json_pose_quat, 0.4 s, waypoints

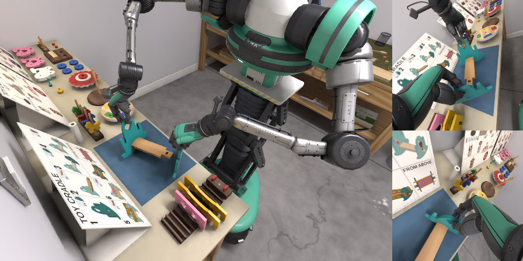R 452 -260 150, -5 28 -96, 31 -91 -28, 5, tips 15 36 124, 24 56 126, 6 56 126, -10 43 56, -22 42 51. L 371 -30 142, 3 -14 -99, -64 76 -13, 4, tips 14 -36 125, 24 -55 126, 7 -57 125, -10 -43 56, -22 -42 50. Base. Camera 721 341 747, -52 -46 -72, -71 71 6
{"right": {"position": [0.452, -0.260, 0.150], "rotation": [0.144, -0.976, -0.161, 0.002], "gripper": 0.005, "thumb": [0.015, 0.036, 0.124], "index": [0.024, 0.056, 0.126], "middle": [0.006, 0.056, 0.126], "ring": [-0.010, 0.043, 0.056], "little": [-0.022, 0.042, 0.051]}, "left": {"position": [0.371, -0.030, 0.142], "rotation": [0.007, 0.339, -0.938, 0.070], "gripper": 0.004, "thumb": [0.014, -0.036, 0.125], "index": [0.024, -0.055, 0.126], "middle": [0.007, -0.057, 0.125], "ring": [-0.010, -0.043, 0.056], "little": [-0.022, -0.042, 0.050]}, "base": [0.000, 0.000, 0.000]}

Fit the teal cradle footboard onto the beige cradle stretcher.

{"right": {"position": [0.452, -0.260, 0.148], "rotation": [0.146, -0.976, -0.161, 0.002], "gripper": 0.000, "thumb": [0.017, 0.048, 0.120], "index": [0.023, 0.050, 0.124], "middle": [0.006, 0.051, 0.123]}, "left": {"position": [0.367, -0.037, 0.132], "rotation": [0.008, 0.338, -0.939, 0.070], "gripper": 0.000, "thumb": [0.016, -0.049, 0.121], "index": [0.022, -0.048, 0.124], "middle": [0.006, -0.052, 0.122], "little": [-0.021, -0.042, 0.051]}, "base": [0.000, 0.000, 0.001]}
